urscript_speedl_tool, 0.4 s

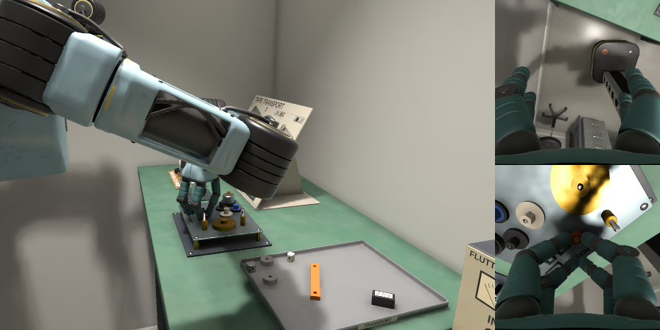R -105 322 796, -11 99 4, -48 -1 -88, 9, tips 19 -14 130, 19 11 131, -19 8 131, -19 -4 131. L -405 100 1032, 0 100 0, 58 0 -81, 112, tips 19 66 131, 19 -66 131, -19 -66 131, -19 66 131. Base. Camera 373, 0 26 97, 100 -2 0

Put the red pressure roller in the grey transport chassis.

speedl(in_tool([0.000, 0.000, 0.001, 0.00, 0.00, 0.00]), a=5) # right
rq_move(224) # right
set_thumb([0.000, -0.022, 0.007]) # right
set_index([0.000, 0.031, 0.010]) # right
set_middle([0.000, 0.031, 0.011]) # right
set_ring([0.000, -0.031, 0.014]) # right
speedl(in_tool([0.000, 0.000, 0.000, 0.00, 0.00, 0.00]), a=5) # left
rq_move(0) # left
set_thumb([0.000, 0.000, 0.000]) # left
set_index([0.000, 0.000, 0.000]) # left
set_middle([0.000, 0.000, 0.000]) # left
set_ring([0.000, 0.000, 0.000]) # left
set_base([0.000, 0.000, 0.000])
